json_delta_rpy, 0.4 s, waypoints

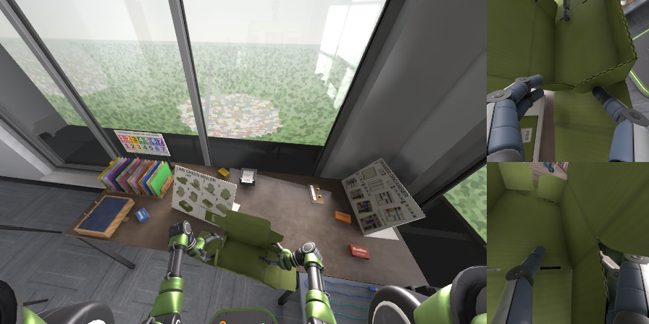R 420 -127 37, 53 75 -39, 83 -38 40, 61, tips 0 -46 154, 12 40 145, -12 25 147. L 428 131 66, 20 -75 -64, -72 33 -61, 74, tips 0 47 146, 12 -45 147, -12 -44 147. Base. Camera 111 0 974, 73 -2 -68, -2 -100 0

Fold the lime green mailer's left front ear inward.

{"right": {"position": {"x": 1.3, "y": -0.5, "z": -8.9}, "rotation": {"roll": -2.2, "pitch": -1.4, "yaw": -0.3}, "grip": 0.50, "thumb": {"thumb_x": 0.0, "thumb_y": -4.8, "thumb_z": -0.5}, "index": {"index_x": 0.0, "index_y": 0.1, "index_z": -0.1}, "middle": {"middle_x": 0.0, "middle_y": -4.8, "middle_z": -1.0}}, "left": {"position": {"x": -24.5, "y": -59.7, "z": -2.7}, "rotation": {"roll": 1.5, "pitch": 1.0, "yaw": -14.7}, "grip": 0.56, "thumb": {"thumb_x": 0.0, "thumb_y": -3.8, "thumb_z": 0.0}, "index": {"index_x": 0.0, "index_y": 0.8, "index_z": 0.0}, "middle": {"middle_x": 0.0, "middle_y": 0.8, "middle_z": -0.1}}}
